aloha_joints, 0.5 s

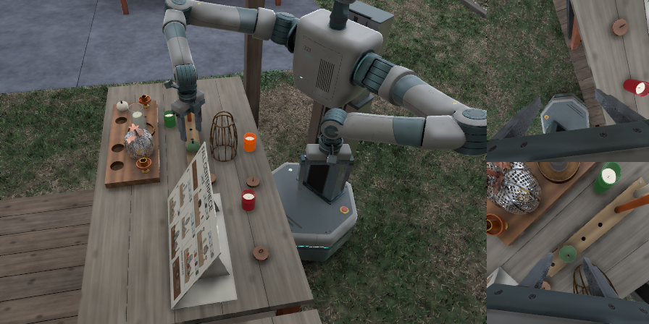R joints 106 41 -113 108 -83 74 -35, 602 -193 116, 0 -1 -100, -99 -15 0, 70. L joints 122 60 -122 132 -82 79 -65, 468 342 149, 0 1 -100, 74 -67 -1, 128. Torso joints 685. Base. Camera 1231 777 1065, -49 -52 -70, -74 68 2
[2.128, 1.048, -2.122, 2.298, -1.436, 1.376, -1.138, 1.00, 1.849, 0.720, -1.965, 1.884, -1.443, 1.287, -0.610, 0.55, 0.685, 0.000, 0.000, 0.000]

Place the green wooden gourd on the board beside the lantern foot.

[2.128, 1.048, -2.123, 2.299, -1.435, 1.377, -1.139, 1.00, 1.839, 0.712, -1.983, 1.884, -1.456, 1.258, -0.602, 0.55, 0.685, 0.000, 0.000, 0.000]
